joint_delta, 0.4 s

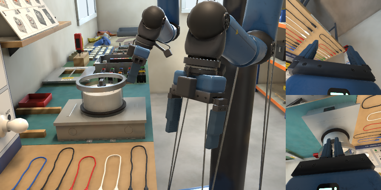R joints -36 -16 128 -22 -105 69, 340 -128 187, 28 -24 -93, 64 77 0, 13. L joints 11 10 106 0 -101 -11, 526 305 203, 24 5 -97, -1 100 5, 94. Torso joints 845. Base. Camera 918 635 475, -60 -72 -35, -76 64 -3

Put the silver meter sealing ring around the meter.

R501487448504563525487 B500500500
